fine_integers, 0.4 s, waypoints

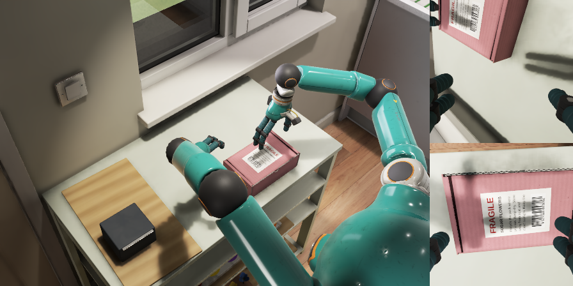R 491 -295 152, 2 9 -100, 21 97 9, 110, tips 0 -64 146, 12 63 147, -12 63 147. L 577 -71 171, 8 -60 -79, -1 79 -61, 99, tips 0 59 146, 12 -58 147, -12 -57 146. Base. Camera 49 628 1242, 39 -54 -75, -79 -61 2
49128,-29504,15183,3311,31141,1448,10978,0,-6391,14567,1152,6272,14658,-1151,6322,14715,57723,-7139,17051,-585,29072,-9835,9898,0,5854,14567,1151,-5767,14693,-1151,-5740,14647,0,0,0

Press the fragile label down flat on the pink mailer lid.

49439,-28717,8863,3318,31293,-989,10926,0,-6373,14571,1152,6206,14694,-1152,6267,14711,57788,-7111,16980,-587,29076,-9841,9935,0,5880,14562,1152,-5807,14687,-1151,-5780,14641,9,4,-1
